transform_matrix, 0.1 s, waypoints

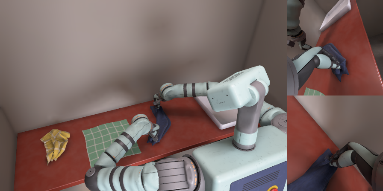R 659 31 27, -1 -1 -100, 100 4 -1, 0, tips 11 32 105, 20 38 104, 3 42 105. L 448 138 26, 0 0 -100, -59 81 0, 0, tips 12 -35 106, 16 -46 106, 2 -42 106. Base. Camera -272 462 947, 73 -27 -63, -36 -93 -1
right matrix: -0.045 0.999 -0.011 0.659 0.999 0.045 -0.008 0.031 -0.008 -0.011 -1.000 0.027; gripper: 0.000; thumb: 0.011 0.032 0.105; index: 0.020 0.038 0.104; middle: 0.003 0.042 0.105
left matrix: -0.810 -0.587 -0.003 0.448 -0.587 0.810 -0.002 0.138 0.004 0.000 -1.000 0.026; gripper: 0.000; thumb: 0.012 -0.035 0.106; index: 0.016 -0.046 0.106; middle: 0.002 -0.042 0.106
base: 0.000 0.000 0.000

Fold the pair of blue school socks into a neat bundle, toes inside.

right matrix: -0.045 0.999 -0.004 0.665 0.999 0.045 -0.005 0.040 -0.005 -0.004 -1.000 0.015; thumb: 0.015 0.053 0.097; index: 0.016 0.029 0.100; middle: 0.004 0.036 0.102
left matrix: -0.809 -0.587 -0.001 0.451 -0.587 0.809 0.001 0.146 0.001 0.001 -1.000 0.016; thumb: 0.014 -0.057 0.098; index: 0.016 -0.032 0.100; middle: 0.004 -0.036 0.103
